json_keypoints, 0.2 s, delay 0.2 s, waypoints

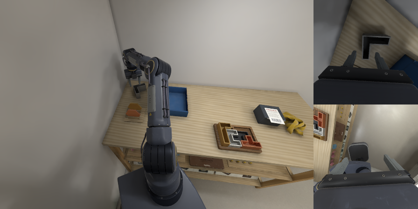R 398 -198 1263, 0 0 -100, 0 -100 0, 110. L 102 786 973, 0 -1 -100, 100 -4 0, 57. Base. Head 69 50. Camera 0 75 1569, 23 60 -77, 93 -36 0
{"right": {"points": [398.7, -197.8, 1383.4, 398.5, -132.9, 1263.3, 398.4, -262.9, 1263.4]}, "left": {"points": [101.9, 786.6, 1092.6, 140.0, 784.0, 972.6, 63.1, 787.1, 972.7]}, "base": [0.0, 0.0, 0.000], "head": [1.202, 0.872]}

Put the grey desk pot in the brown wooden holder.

{"right": {"points": [398.5, -198.7, 1383.3, 398.4, -133.7, 1263.3, 398.3, -263.7, 1263.3]}, "left": {"points": [102.7, 789.5, 1076.5, 141.1, 788.4, 956.5, 64.2, 790.9, 956.6]}, "base": [-0.2, 0.0, 0.001]}
